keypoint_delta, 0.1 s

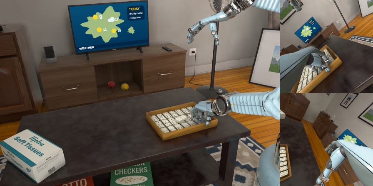R 295 243 1108, 0 100 0, -84 0 54, 108, tips 16 23 126, 25 155 127, 7 155 127, -11 156 122, -28 156 103. L 264 547 860, -1 100 3, 25 3 -97, 1, tips 17 -78 124, 24 -95 127, 7 -95 127, -12 -93 122, -28 -94 106. Camera 581, -2 41 91, 100 5 0

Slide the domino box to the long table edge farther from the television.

R500500500500500500500500500 L530500475500500501503500492t501486495i499511496m499505498r500503499l500500500
